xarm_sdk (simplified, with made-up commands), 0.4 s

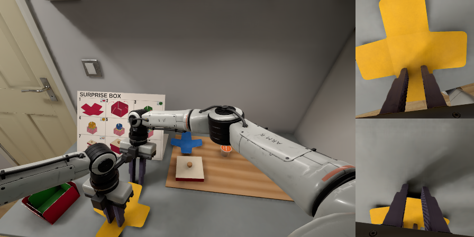R 529 -73 21, -25 26 -93, -71 -70 0, 26. L 431 26 14, -9 9 -99, -72 -70 0, 26. Base. Camera 146 -44 554, 72 -41 -56, -50 -87 0
right.set_servo_cartesian([528.7, -73.5, 20.9, -179.8, 21.0, -45.4])
right.set_gripper_position(173)
left.set_servo_cartesian([430.5, 25.5, 14.1, 180.0, 7.5, -45.8])
left.set_gripper_position(171)
base.move(0.0, 0.0, 0.0)

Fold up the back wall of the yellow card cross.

right.set_servo_cartesian([503.7, -47.5, 43.5, -180.0, 35.5, -45.5])
left.set_servo_cartesian([430.9, 26.5, 10.1, 180.0, 7.6, -45.8])
base.move(-0.2, 0.0, 0.0)
